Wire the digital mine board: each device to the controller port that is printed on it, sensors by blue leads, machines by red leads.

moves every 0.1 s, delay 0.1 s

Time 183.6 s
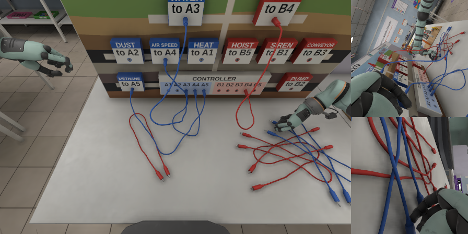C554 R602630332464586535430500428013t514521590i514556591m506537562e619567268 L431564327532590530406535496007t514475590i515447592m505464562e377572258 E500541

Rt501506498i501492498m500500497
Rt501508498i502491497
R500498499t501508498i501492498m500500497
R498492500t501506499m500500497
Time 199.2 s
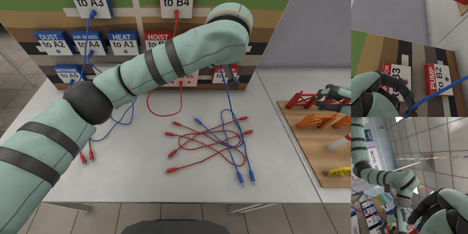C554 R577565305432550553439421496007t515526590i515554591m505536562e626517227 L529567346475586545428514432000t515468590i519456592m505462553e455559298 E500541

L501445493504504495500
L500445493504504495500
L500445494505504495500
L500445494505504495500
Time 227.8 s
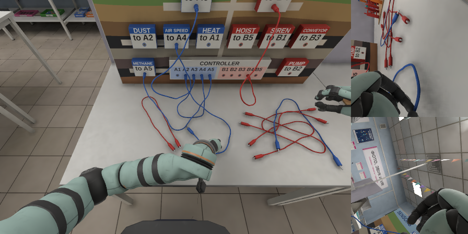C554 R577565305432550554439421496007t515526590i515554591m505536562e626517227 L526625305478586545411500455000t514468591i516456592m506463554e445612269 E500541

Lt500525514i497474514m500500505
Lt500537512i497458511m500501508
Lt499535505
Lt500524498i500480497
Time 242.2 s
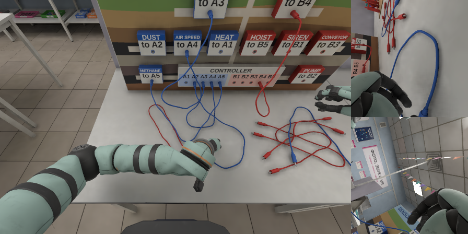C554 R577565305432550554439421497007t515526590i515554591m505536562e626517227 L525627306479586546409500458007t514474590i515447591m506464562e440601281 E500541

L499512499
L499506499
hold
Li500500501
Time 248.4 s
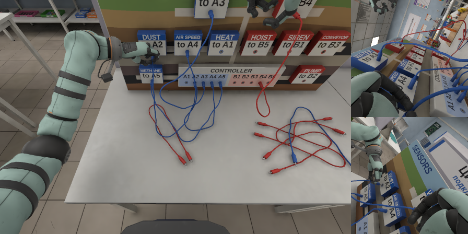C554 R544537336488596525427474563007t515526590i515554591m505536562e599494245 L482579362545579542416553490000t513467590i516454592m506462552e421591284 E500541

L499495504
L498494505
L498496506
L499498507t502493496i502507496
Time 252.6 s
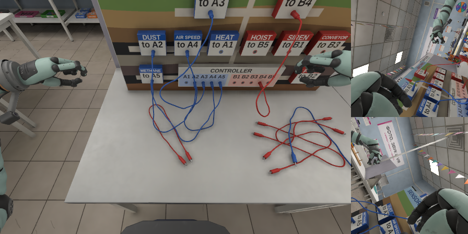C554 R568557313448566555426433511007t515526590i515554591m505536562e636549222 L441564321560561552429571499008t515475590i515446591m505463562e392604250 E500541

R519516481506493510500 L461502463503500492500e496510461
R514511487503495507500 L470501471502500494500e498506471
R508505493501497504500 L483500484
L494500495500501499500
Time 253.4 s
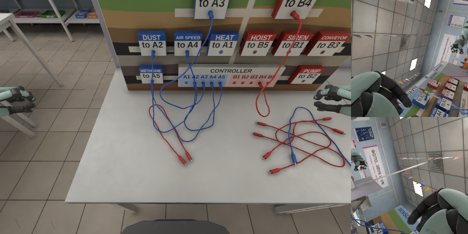C554 R576565305432550554439421496007t515526590i515554591m505536562e634568214 L423565304567551554438579503008t515475590i515446591m505463562e390609231 E500541

B506484482
B509473469
B512463458
B515454448
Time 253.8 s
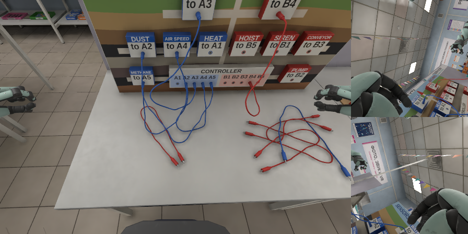C553 R577564305433551554438422496007t515526590i515554591m505536562e637568215 L424565304567550554439579503008t515475590i515446591m505463562e392609232 E500541

R503500499 B516448440
B517443435
B518439432
B518439430
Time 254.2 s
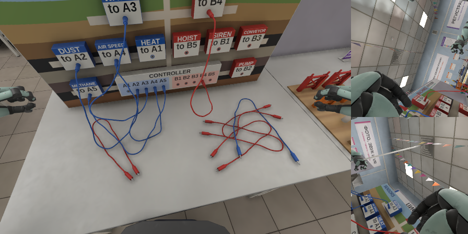C554 R577565305432551554438421497007t515526590i515554591m505536562e635568214 L423565304567551554438579503008t515475590i515446591m505463562e391609231 E500541

B517441432
B516444437
B515450443
B513458452
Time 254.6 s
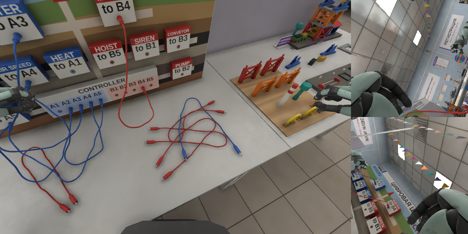C554 R576565305432550553439421497007t515526590i515554591m505536562e634568213 L423565303567551554438579503008t515475590i515446591m505463562e389609231 E500541

B511468463
B508478474
B504489487
hold
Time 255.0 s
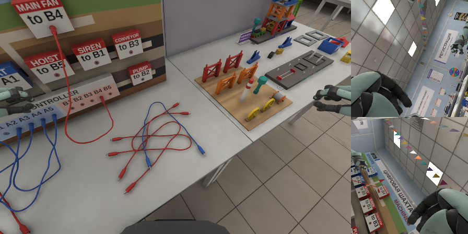C554 R575565305432550553439421496007t515526590i515554591m505536562e633568214 L422565303567551554438578503008t515475590i515446591m505463562e388609231 E500541

hold
hold
hold
hold
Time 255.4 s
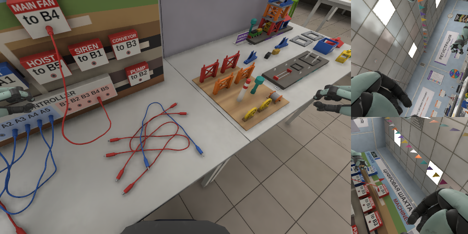C553 R576564305432551554438421496007t515526590i515554591m505536562e635568214 L423565304567550554439579503008t515475590i515446591m505463562e391609232 E500541

R501499499
hold
hold
hold
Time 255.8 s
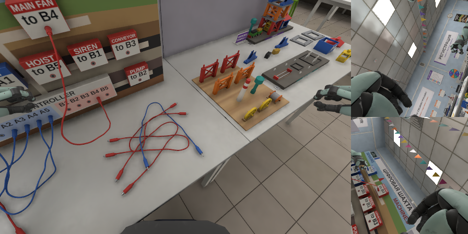C554 R576565305432550554439421496007t515526590i515554591m505536562e634568214 L423565304567551554438579503008t515475590i515446591m505463562e390609231 E500541

L502498500
L516493502
L532488505
L544484507500501500500
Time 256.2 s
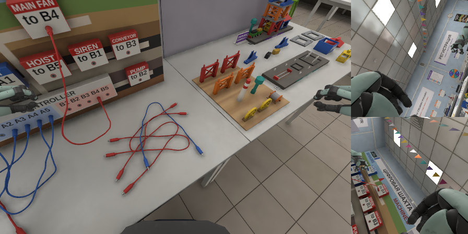C554 R576565305432550554439421496007t515526590i515554591m505536562e634568214 L426564305567551554438579503008t515475590i515446591m505463562e391609233 E500541

L552481508
L555480509500501499500e514499535
L555480509e517498538
L554480509501501499500e518494539
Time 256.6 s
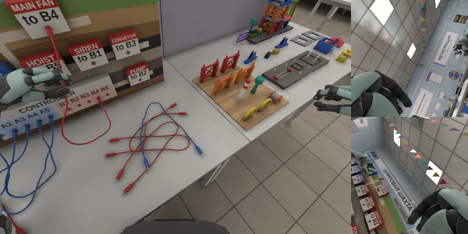C554 R576565305432550554439421497007t515526590i515554591m505536562e634568214 L448557309568551553438579503008t515475590i515446591m505463562e395608245 E500541

L551481508e519491538
L542484506e517492532
L530488504500501499500e514494524
L515493501e509497513
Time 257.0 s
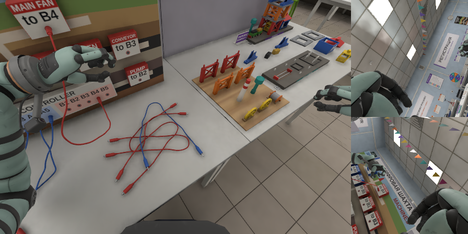C554 R576565305432550554439421497007t515526590i515554591m505536562e634568214 L470549313569550552439579504008t515475590i515446591m505463562e402605261 E500541

hold
L499498499
hold
hold
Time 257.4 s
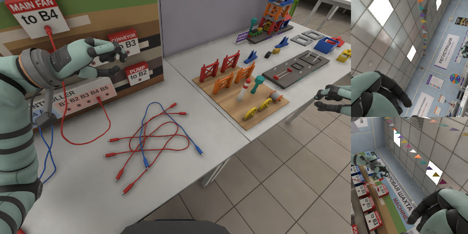C554 R576565305432550554439421496007t515526590i515554591m505536562e634568214 L474547313569550552439579505008t515475590i515446591m505463562e404604264 E500541

hold
L500499499
L502497501501499500500
L505495505503498499500e501497504
L509492511505497498500e500494506
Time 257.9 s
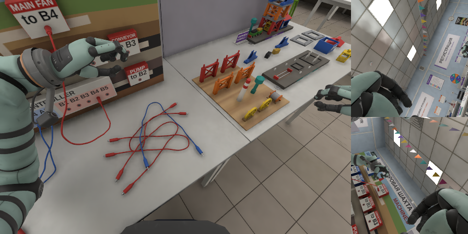C554 R576565305432550554439421496007t515526590i515554591m505536562e634568214 L475547314569550552439579505008t515475590i515446591m505463562e404604265 E500541

L513489515507495497500e501492509
L517487517509494496500e502490512
L521484518513493496500e502488514
L524482519517493496500e503485516
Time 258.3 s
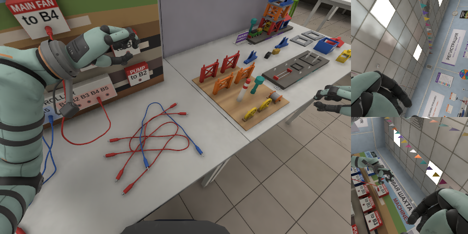C554 R576565305432550554439421496007t515526590i515554591m505536562e634568214 L481543321567541561442581509008t515475590i515446591m505463562e404601269 E500541

L527481517521493496500e503483517
L530480512525493497500e503481518
L533480504530495498500e503478519
L536483494535498499500e503476519
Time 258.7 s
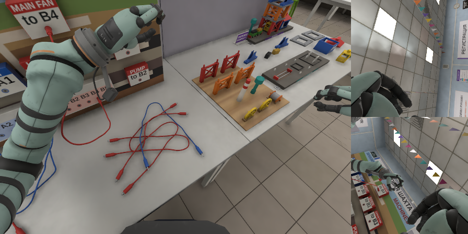C554 R576565305432550554439421497007t515526590i515554591m505536562e634568214 L493535329561516577444578528008t515475590i515446591m505463562e405593276 E500541

L538490483539502501500
L539500471543507503500e501471517
L537513459545512505500e501468516
L533530449545519509500e501466515
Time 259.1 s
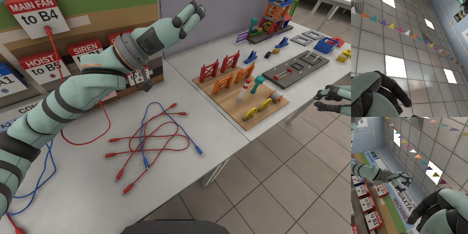C554 R576565305432550554439421497007t515526590i515554591m505536562e634568214 L510529323563471572445549568008t515475590i515446591m505463562e407582284 E500541

L523548446544524513500e501465514
L509566446540529518500e501465512
L495576450535533523500e504466511
L483579457530535527500e510469511
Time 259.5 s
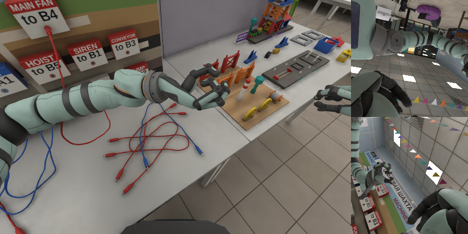C554 R576565305432550554439421497007t515526590i515554591m505536562e634568214 L522550298587454519472485595008t515475590i515446591m505463562e407569290 E500541

L471578467524535531500e514472511
L463573478520533535500e517475512
L461563489518529537500e522478512
L459552499517525538500e524479511
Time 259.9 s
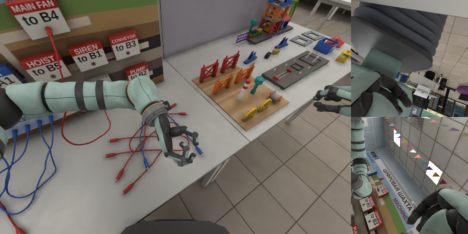C554 R576565305432550554439421496007t515526590i515554591m505536562e634568214 L511586282592499460534452581008t515475590i515446591m505463562e411558294 E500541

L458541508516520538500e523480509
L458531515515515536500e522483508
L461521518515511533500e520484506
L465514519514508530500e518486505
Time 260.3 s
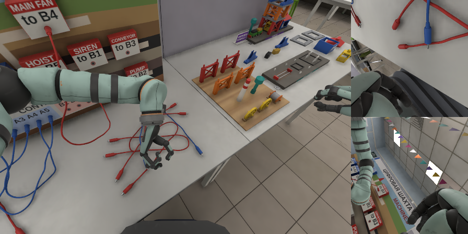C554 R576565305432550554439421497007t515526590i515554591m505536562e634568214 L489609285557559442581473552008t515475590i515446591m505463562e421548298 E500541

L471508518512506526500e517490504
L477503516511504520500e514492503
L483500512509503515500e511493502
L488499507506501510500
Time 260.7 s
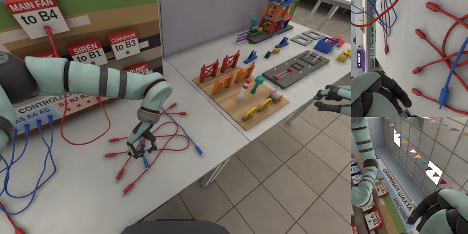C554 R576565305432550554439421496007t515526590i515554591m505536562e634568213 L476613294527583451591495542008t515475590i515446591m505463562e426544299 E500541

L494499503503500505500
L498499500
hold
hold
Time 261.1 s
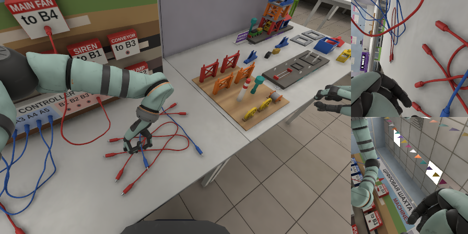C554 R576565305432550554439421496007t515526590i515554591m505536562e634568214 L474613295521587455591500542008t515475590i515446591m505463562e427543299 E500541

hold
hold
L499498498
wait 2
L499513499500501500500
L500527498
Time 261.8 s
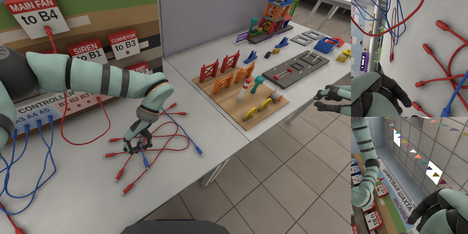C554 R576565305432550554439421496007t515526590i515554591m505536562e634568214 L474614295521587455591500542008t515475590i515446591m505463562e427545299 E500541

L500528498500501500500
L500523499
L499517499
L499512498
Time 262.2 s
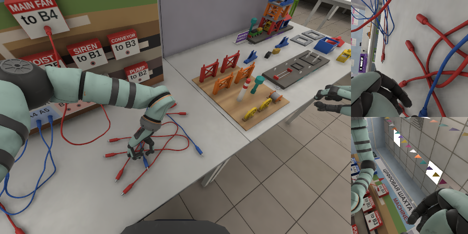C554 R576565305432550554439421497007t515526590i515554591m505536562e634568213 L474625295520586454592501540008t515475590i515446591m505463562e429551299 E500541

L499506498
L499501499
hold
hold
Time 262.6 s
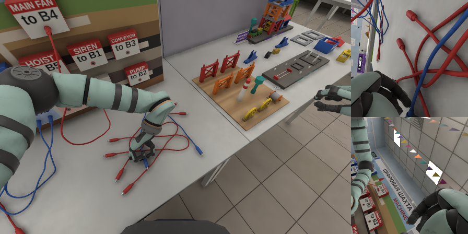C554 R576565305432550554439421496007t515526590i515554591m505536562e634568214 L474629295520587454591500540008t515475590i515446591m505463562e430553299 E500541

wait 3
Lt500498500i500502500
Lt500496500i500505500
Lt500496500
Li500505500
Lt500498500i501505500
Lt500498500i501505500
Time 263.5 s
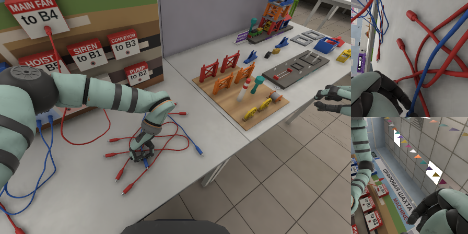C554 R576565305432550554439421496007t515526590i515554591m505536562e634568214 L474629295520587454591500540001t515471590i515452592m505463562e430553299 E500541

Lt500502500i500501500
Lt500498498i500503498m500500499
Lt500492496i501508496m500500497
Lt501489495i502510495
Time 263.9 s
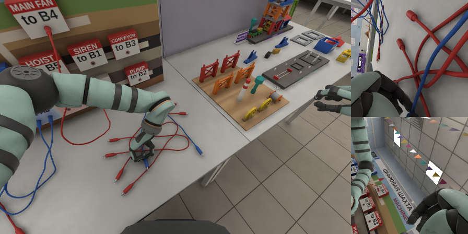C554 R576565305432550554439421496007t515526590i515554591m505536562e634568214 L474629295520587454591500540000t515471590i516454592m505463562e430553299 E500541

L499497499i502509494m500500497
L499489499t501490495i502509494m500500497
L500480499t501489495
L500470499m500500497
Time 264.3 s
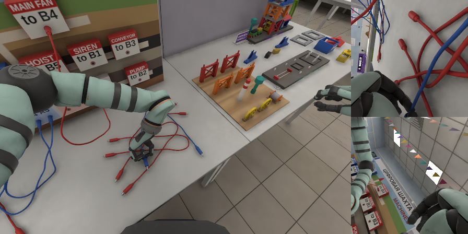C554 R576565305432550554439421496007t515526590i515554591m505536562e634568213 L474626295520587454591500540000t515469590i516456591m505463558e429550299 E500541

L499463499i502510494
L499464499m500500498
L499470499m500500498
L499483499
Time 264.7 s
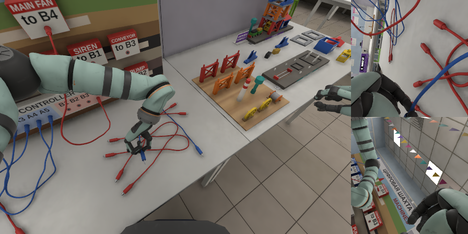C554 R576565305432550554439421496007t515526590i515554591m505536562e634568214 L474613295520587454591500540000t515469590i516456591m505463555e427542299 E500541

Lt501489494i502511493m500499498
hold
hold
L498483505499493501500
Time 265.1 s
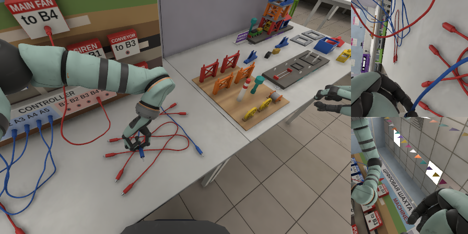C554 R576565305432550554439421497007t515526590i515554591m505536562e634568213 L474609295520587454591500540000t515468590i516456591m505462553e427539298 E500541

L496466511499486502500
L494457515499481503500
L494453517498478504500
L494450517497477503500
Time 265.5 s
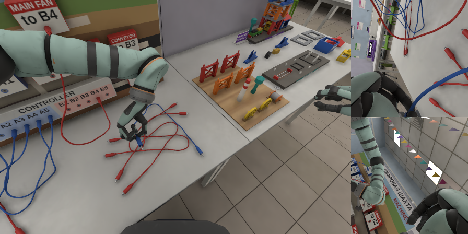C554 R576565305432550554439421496007t515526590i515554591m505536562e634568213 L473594301527587458580504560000t515468590i516456591m505462553e422531296 E500541

L494449517496477503500
L494449517496476503500
L494449516496475503500
L494450515495473502500
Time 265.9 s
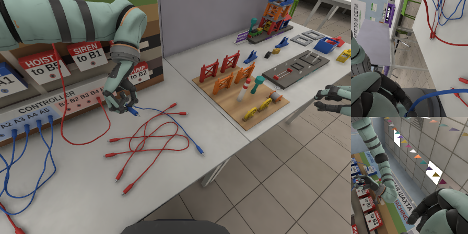C554 R576565305432550554439421496007t515526590i515554591m505536562e634568213 L471574308536586464556510582000t515468590i516456591m505462553e419524293 E500541

L495450514494471502500
L495451512494470502500
L495453510494469501500
L496454510494469500500
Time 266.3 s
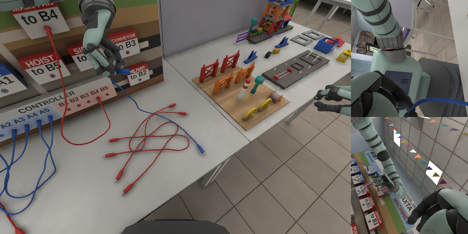C554 R576565305432550554439421496007t515526590i515554591m505536562e634568213 L470552315546585476516519597000t514468590i516456591m505462553e415518289 E500541

L496453510494469499500
L496453510494470498500
L496454510494470498500
L496454509495469497500
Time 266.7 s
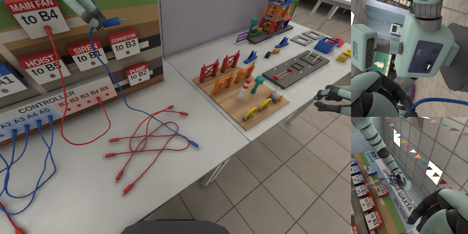C554 R576565305432550554439421496007t515526590i515554591m505536562e634568213 L468529322555583494466529589000t514468590i516456591m505462553e407513282 E500541

L496454509495469496500
L496453509495470496500
L496454509496470496500
L496454509497469495500
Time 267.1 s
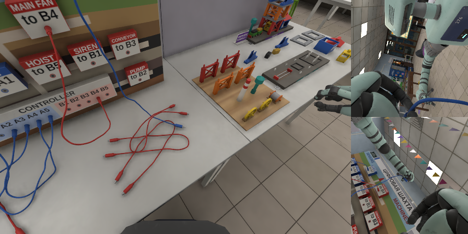C554 R576565305432550554439421496007t515526590i515554591m505536562e634568214 L467509327557581515431537562000t514468590i516456591m505462553e401507274 E500541

L496453509497469494500
L496452508498470493500
L496453504498473492500e496484480
L493461489499486487500e488494480
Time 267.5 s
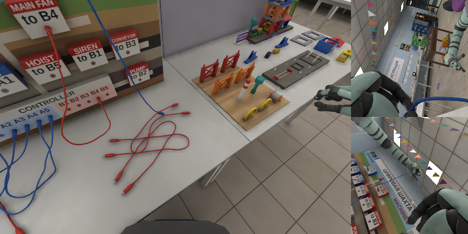C554 R576565305432550554439421496007t515526590i515554591m505536562e634568214 L466491332553577535416545529000t514468590i516456591m505462553e399502268 E500541

L490471472500501482500
L488484464499513481500
L488494461498522481500
L489499460497525482500
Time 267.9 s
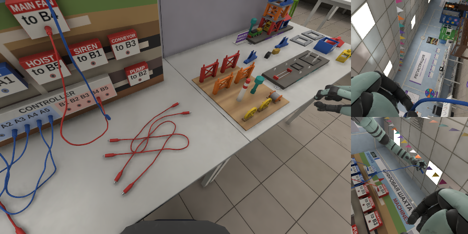C554 R576565305432550554439421496007t515526590i515554591m505536562e634568214 L463477322569564535428565524000t514468590i516456591m505462553e391504261 E500541

L491500459495526483500
L492500458492527484500
L492501459490526486500
L493501463490524488500
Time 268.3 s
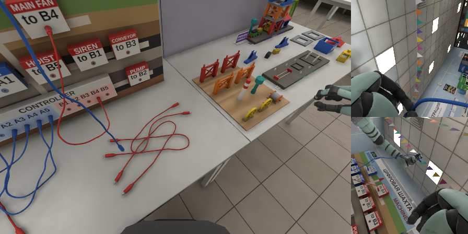C554 R576565305432550554439421496007t515526590i515554591m505536562e634568214 L459476301591541495464585539000t514468590i516456591m505462553e383514258 E500541

L495500468490521490500e496506498
L496500475491516493500
L497500481494512496500
L498499489497507498500
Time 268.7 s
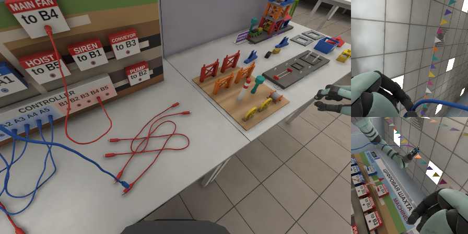C554 R576564305432550554439421496007t515526590i515554591m505536562e634568214 L457476289591527468485593534000t514468590i516456591m505462553e381516257 E500541

hold
hold
hold
hold
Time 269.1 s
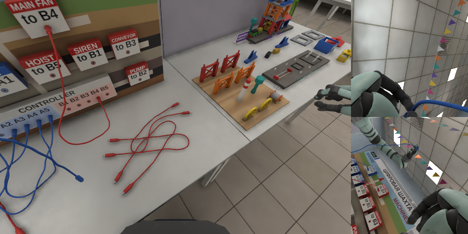C554 R576564305432550554439421496007t515526590i515554591m505536562e634568214 L456476286589524462488594532000t514468590i516456591m505462553e381516257 E500541

L500499498
hold
hold
hold
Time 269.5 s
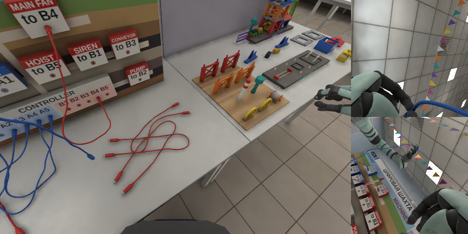C554 R576564305432550554439421496007t515526590i515554591m505536562e634568214 L456476286589524462488594532000t514468590i516456591m505462553e381516257 E500541

hold
hold
hold
hold
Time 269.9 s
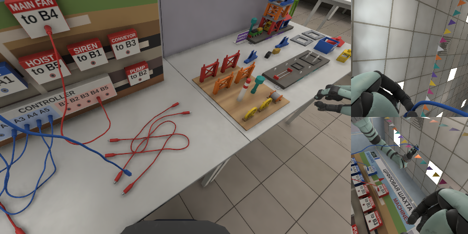C554 R576564305432550554439421496007t515526590i515554591m505536562e634568214 L456476286589524462488594532000t514468590i516456591m505462553e381516257 E500541

hold
hold
hold
hold
